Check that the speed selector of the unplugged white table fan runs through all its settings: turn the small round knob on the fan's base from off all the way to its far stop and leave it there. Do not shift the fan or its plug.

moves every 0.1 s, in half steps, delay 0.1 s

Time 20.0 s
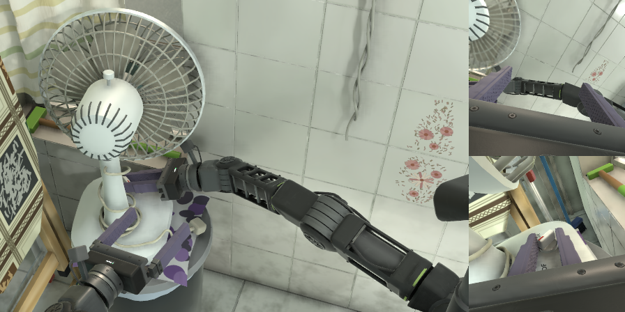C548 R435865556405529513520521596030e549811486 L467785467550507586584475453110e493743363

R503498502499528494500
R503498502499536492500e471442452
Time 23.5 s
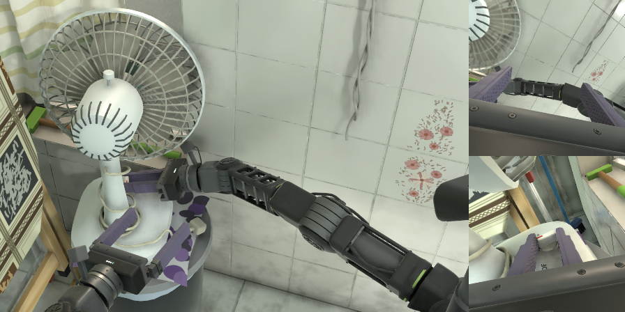C548 R435865556405529514521521596031e548811485 L467785467550507586584475453110e493743363

R503498500500502500500
R502496501500516497500
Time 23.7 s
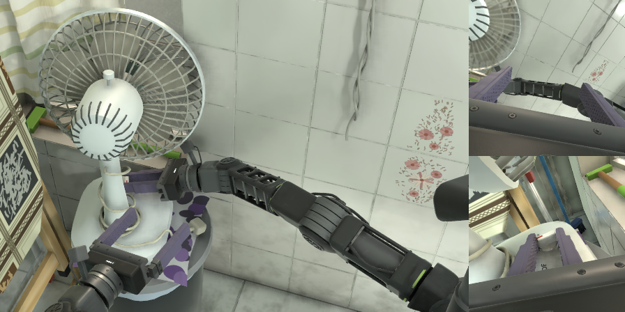C548 R435865556405529514521521596031e548811485 L467785467550507586584475453110e493743363

R503498502499530494500
R503498502499534492500 L501498498
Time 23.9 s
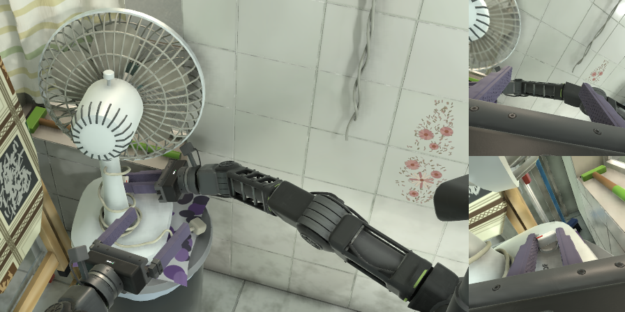C548 R435865556407530522529521593031e546808483 L467785467550507586584475453110e493743363

R503498502499536492500
R504498501499536492500e470472444
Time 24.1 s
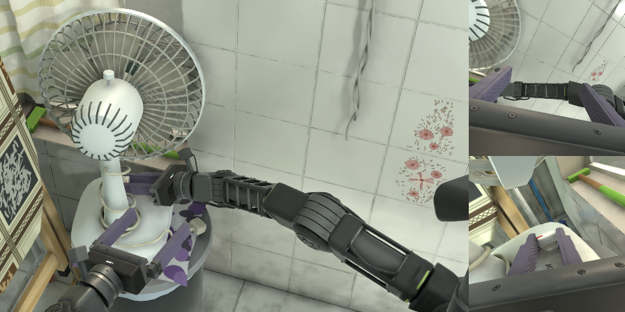C548 R435865556412533534542520589031e544801479 L467785467550507586584475453110e493743363

R504498501499534492500
R504500501498528493500e471504442
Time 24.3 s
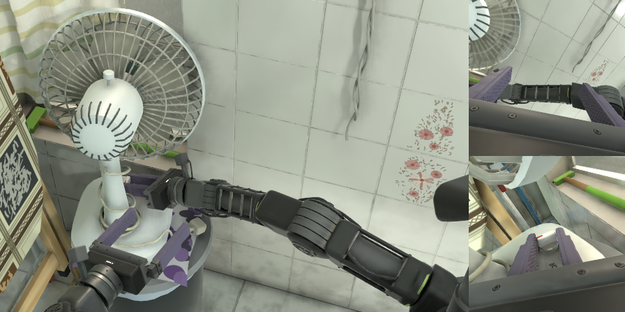C548 R435865556419536546555519582031e540798472 L467785467550507586584475453110e493743363

R504498501499520494510
R503498500500510497507e488510470
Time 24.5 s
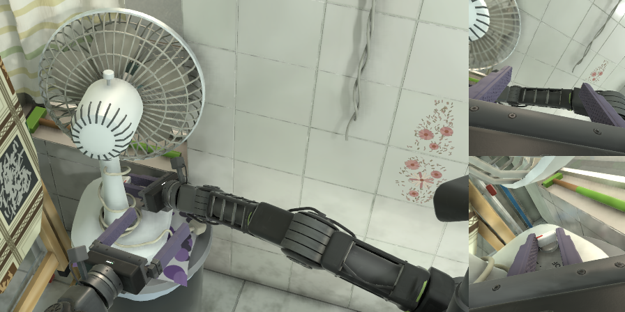C548 R436865556424538554563518576031e537798466 L467785467550507586584475453110e493743363

hold
hold
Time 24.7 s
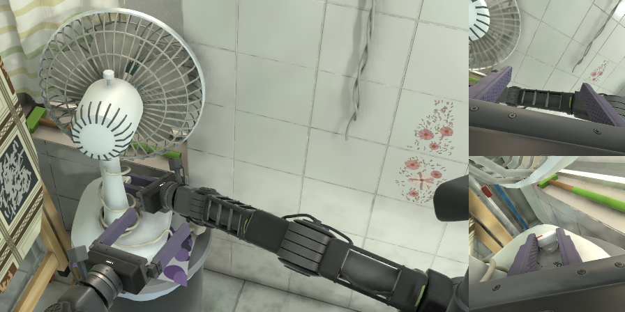C548 R436865556426538556565518574031e535799462 L467785467550507586584475453110e493743363

hold
hold
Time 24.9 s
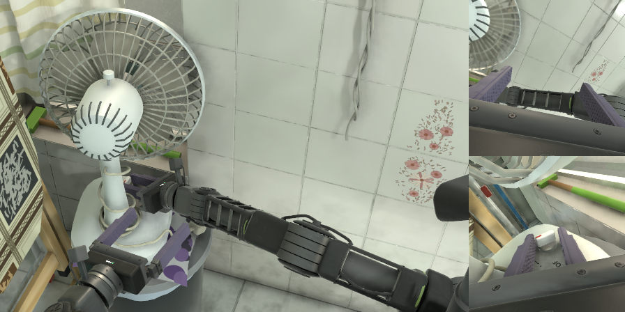C548 R436865557426538556565518574038e535799462 L467785467550507586584475453110e493743363

hold
L503498500
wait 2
R500498500500490503500
